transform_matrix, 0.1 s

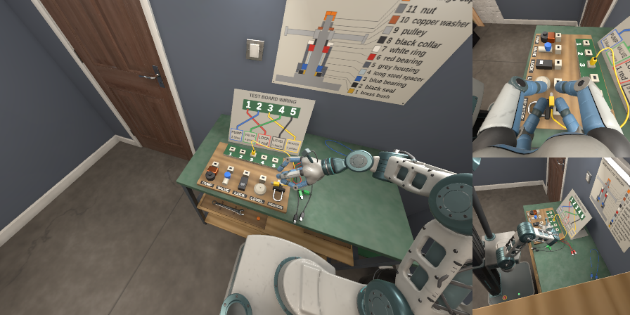R 406 120 141, -5 76 -65, 73 -42 -54, 28, tips 0 -24 157, 23 0 158, 0 23 157, -24 0 157. Base. Head 20 52. Camera 11 188 708, 58 21 -79, 33 -94 0
matrix: 0.682 0.730 -0.047 0.406 0.498 -0.417 0.760 0.120 0.535 -0.542 -0.648 0.141; gripper: 0.028; thumb: 0.000 -0.024 0.157; index: 0.023 0.000 0.158; middle: 0.000 0.023 0.157; ring: -0.024 0.000 0.157
base: 0.000 0.000 0.000
head: 0.341 0.909

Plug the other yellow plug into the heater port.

matrix: 0.682 0.730 -0.046 0.406 0.498 -0.417 0.760 0.122 0.536 -0.541 -0.648 0.131; gripper: 0.033; thumb: 0.000 -0.026 0.157; index: 0.027 0.000 0.158; middle: 0.000 0.026 0.157; ring: -0.027 0.000 0.157
